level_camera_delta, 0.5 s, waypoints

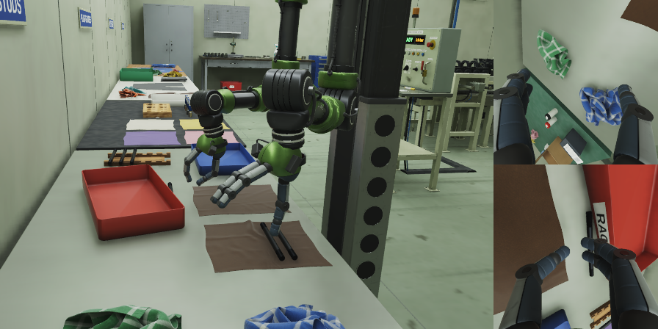R -142 423 1251, -43 90 -9, -88 -44 -17, 17, tips 0 -18 145, 12 16 146, -12 16 147. L 17 313 733, -48 82 -31, 70 57 44, 126, tips 0 75 145, 12 -74 147, -12 -74 147. Base. Camera 1316, 1 29 96, 100 -4 0

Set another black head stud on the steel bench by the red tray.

R420533575503498493499t500500500i500500500m500500500 L500500500500500500500
